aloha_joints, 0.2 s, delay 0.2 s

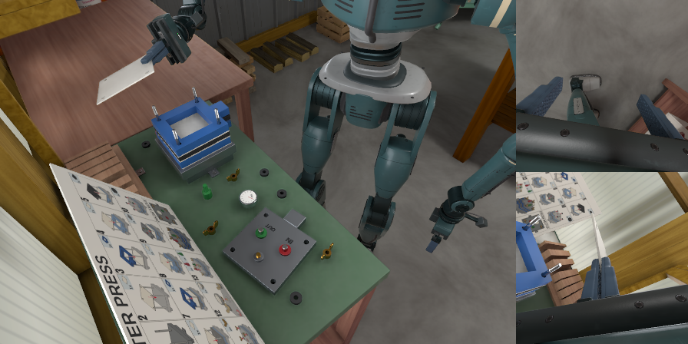R joints 53 120 -103 130 -92 -45 -82, 345 -457 1113, 100 7 -4, 6 -33 94, 2. L joints 6 34 -94 49 -162 15 -25, 97 328 495, -1 -1 -100, 99 -17 -1, 110. Torso joints 488. Camera 853 134 1533, -55 -35 -75, -46 88 -7
[0.112, 0.598, -1.634, 0.859, -2.820, 0.262, -0.430, 1.00, 0.922, 2.093, -1.801, 2.269, -1.600, -0.786, -1.427, 0.02, 0.488]

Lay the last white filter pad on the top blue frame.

[0.112, 0.598, -1.634, 0.860, -2.820, 0.263, -0.430, 1.00, 0.878, 2.030, -1.932, 2.285, -1.812, -0.940, -1.625, 0.00, 0.488]
